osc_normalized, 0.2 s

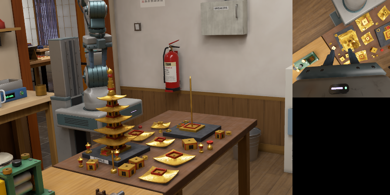R 272 -219 414, -16 8 -98, 42 91 0, 43. Base. Camera 1373 -1442 631, -56 80 -22, 82 57 -6

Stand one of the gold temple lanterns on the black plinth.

[-0.042, -0.164, -0.302, 0.015, 0.019, -0.034, 0.21, 0.000, 0.000, 0.000]
